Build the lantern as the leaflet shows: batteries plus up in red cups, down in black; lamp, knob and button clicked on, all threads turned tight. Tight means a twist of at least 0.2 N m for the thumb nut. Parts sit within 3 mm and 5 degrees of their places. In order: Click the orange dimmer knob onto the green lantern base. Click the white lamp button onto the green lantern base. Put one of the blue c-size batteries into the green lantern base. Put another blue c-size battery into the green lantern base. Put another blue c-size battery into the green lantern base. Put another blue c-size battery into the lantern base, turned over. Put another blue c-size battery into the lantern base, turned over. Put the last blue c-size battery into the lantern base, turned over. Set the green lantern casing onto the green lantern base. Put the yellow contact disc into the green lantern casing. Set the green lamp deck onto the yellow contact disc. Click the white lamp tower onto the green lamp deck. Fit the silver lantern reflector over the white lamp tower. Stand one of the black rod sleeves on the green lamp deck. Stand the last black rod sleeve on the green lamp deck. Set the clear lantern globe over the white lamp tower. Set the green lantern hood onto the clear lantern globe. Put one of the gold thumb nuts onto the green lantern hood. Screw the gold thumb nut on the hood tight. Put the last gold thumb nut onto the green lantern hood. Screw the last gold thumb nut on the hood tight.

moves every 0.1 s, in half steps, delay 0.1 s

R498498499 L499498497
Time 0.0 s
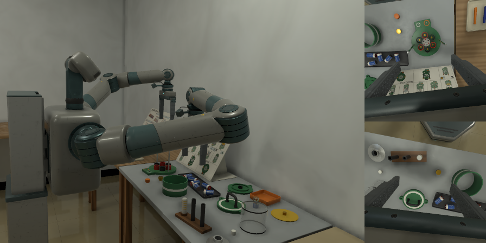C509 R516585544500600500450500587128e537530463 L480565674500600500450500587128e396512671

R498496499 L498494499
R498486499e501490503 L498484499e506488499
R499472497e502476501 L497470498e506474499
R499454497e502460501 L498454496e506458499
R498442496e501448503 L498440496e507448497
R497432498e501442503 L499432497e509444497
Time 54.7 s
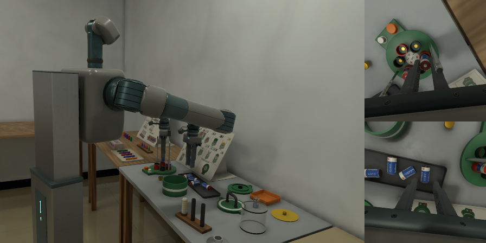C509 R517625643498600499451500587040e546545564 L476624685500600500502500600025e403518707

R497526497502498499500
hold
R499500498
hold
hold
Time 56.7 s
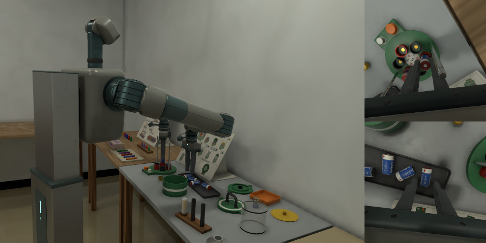C509 R517633643500600500448500586040e545549564 L476626685500600500501500600025e403519707

R500512497 L499510498500500500500
R499514496 L499510498
R500512497 L499510498
R499514498 L499510498
R499512498 L499512498
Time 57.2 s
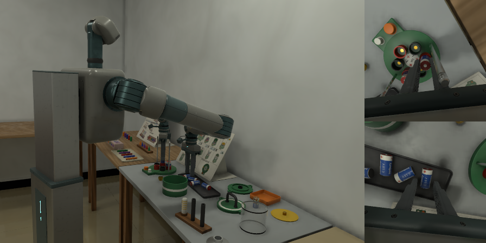C509 R517636642500600500448500585040e545551564 L476629685500600500501500600025e404521706

R499514498 L499512498
R499512498
R499514498 L500504497
R499514498
R499514498
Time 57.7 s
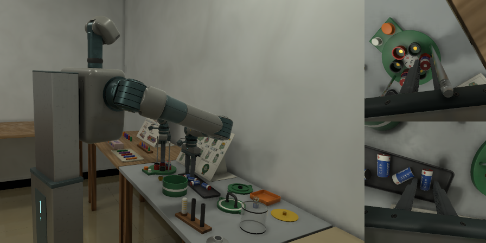C509 R517639643500600500448500586040e544552564 L476631685500600500502500600025e404523706

R499510498
hold
hold
hold
R500498497500500500460 L499498498500500500510
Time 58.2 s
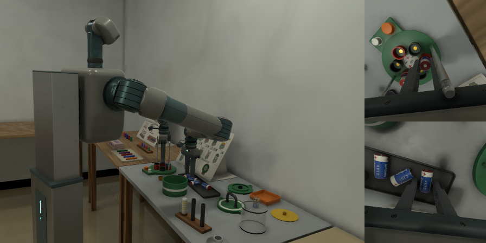C509 R517641643500600500448500586040e543553564 L476631685500600500501500600025e404523706

L499498498500500500507
hold
hold
R499494498 L499494498
R499474498 L499476498e504486499
R499452498498502501500 L500452497500500500508e498470501
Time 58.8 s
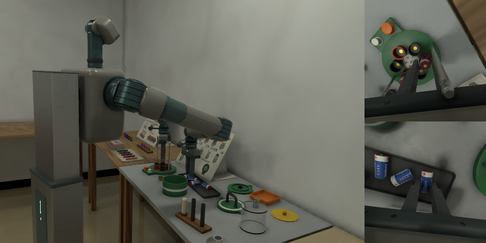C509 R517641643500600500448500586025e543553564 L476631685500600500501500600032e404523706

R500440500497514508500 L505432496499502496500e491460505
R499440498493526517500 L511420491498506491500e486460505
R500440503491536524500 L527408482494512484500e477456507
R501434504488540526500 L546394473492518475500
R502432506490542528500 L559384467489522470500
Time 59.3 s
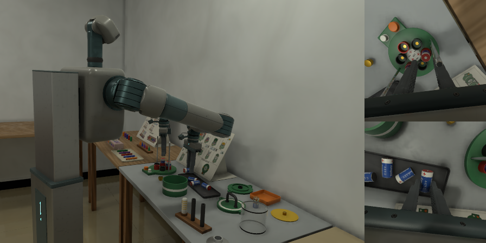C509 R517631643493600497458500591025e545549564 L478619684504600499504501600040e401515707

R502428506493542528500 L562378462485524468500
R504428507495542528500 L565376459484524469500
R504428507495542528500 L568376456482524468500e486478502
R504428510497542530500 L574378454481524469500e494482500
R504426510499542530500 L575382452479526470500e502490499
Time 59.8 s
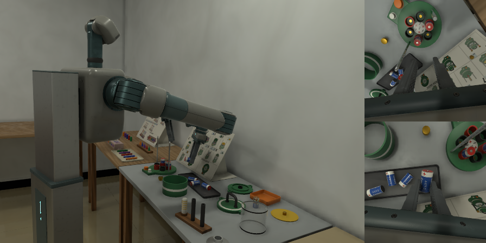C509 R518617645472596497487499599025e547545562 L491594676524596487521508597040e395508708

R505426512501542528500 L578386450479526470500e517500495
R505426512504542529500 L581388447478526472500e526504493
R503426513504542529500 L580392446476526473500e533516492
R503426513507542529500 L574402448476524476500e542524490
R505426514508542527500 L563436453483520480500e543524489
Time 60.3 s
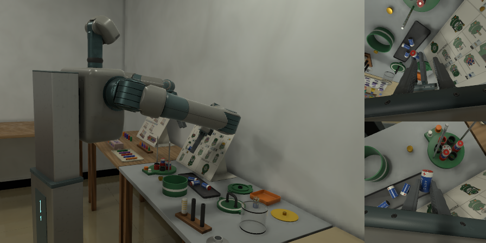C509 R519602647454588509518500598025e550544556 L507571667539586468541515590040e398506708

R506426516511542528500 L546470462488514486500
R506426516511542528500 L529494472
R509426516514542528500 L514500485496502495500
R506432516515542527500
R506440516517542525500
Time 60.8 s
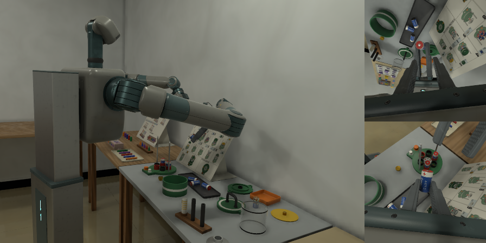C509 R521587651444577530546500589025e553544546 L517563660543579456551519584040e404509706

R506448516518542524500 L496498498
R506458513518540521500
R504472507513528515500
hold
hold
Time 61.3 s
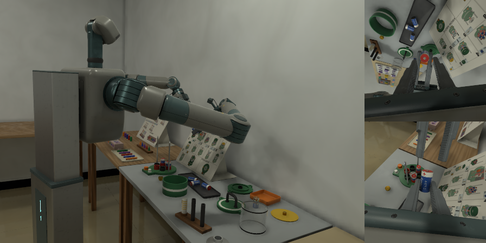C509 R522577654445563554570500572025e555547533 L517563659543579456551519584040e404510706

hold
hold
hold
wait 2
R496498498
hold
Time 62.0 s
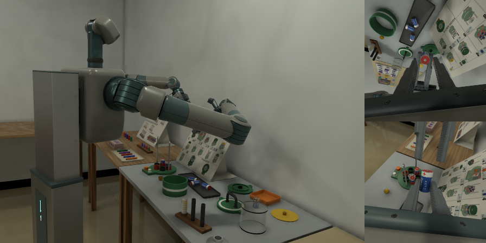C509 R522577654445562556571500570025e555548532 L517564660543579456551519584040e404510706

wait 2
L503508492
L510520484
L514530480
L516532478
L515530481
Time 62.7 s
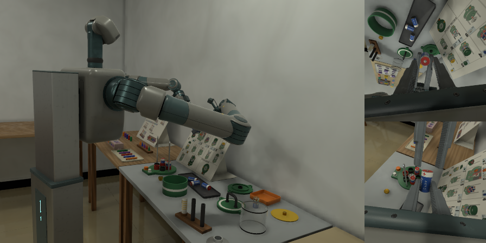C509 R522577654445562556571500570025e555548532 L519567657543579456551519584040e406511705

L512526484
L508516488
hold
hold
hold
